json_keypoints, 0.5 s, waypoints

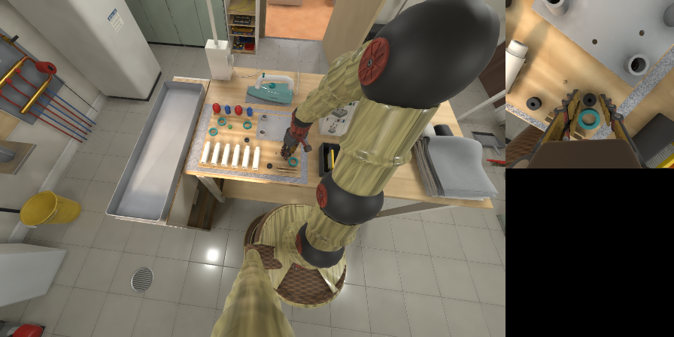R 449 36 30, 0 0 -100, 58 -81 0, 41. Base. Camera 34 196 794, 38 2 -92, 6 -100 0
{"arm": {"points": [448.9, 36.1, 150.3, 431.0, 60.4, 30.3, 466.4, 11.0, 30.4]}, "base": [0.0, 0.0, 0.000]}

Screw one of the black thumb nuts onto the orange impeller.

{"arm": {"points": [450.2, 36.2, 149.6, 443.7, 44.2, 29.6, 455.9, 27.3, 29.6]}}
